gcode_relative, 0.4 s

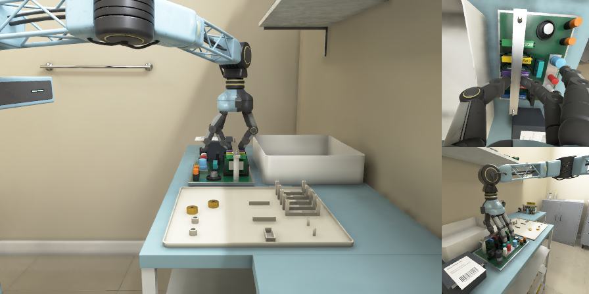R 740 292 96, 1 -4 -100, -99 -13 -1, 18, tips 0 -21 175, 30 96 176, 0 19 177, -30 95 176. Camera 830 -856 321, -12 97 -20, 99 12 0

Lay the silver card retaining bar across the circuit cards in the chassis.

G91 G1 X0.1 Y0.2 Z3.9 A0.0 B0.0 C-1.0 S39.2
M100 (thumb) 0.0 -12.5 1.8
M100 (index) 0.0 20.6 -12.3
M100 (middle) 0.0 11.2 0.3
M100 (ring) 0.0 20.0 -11.4
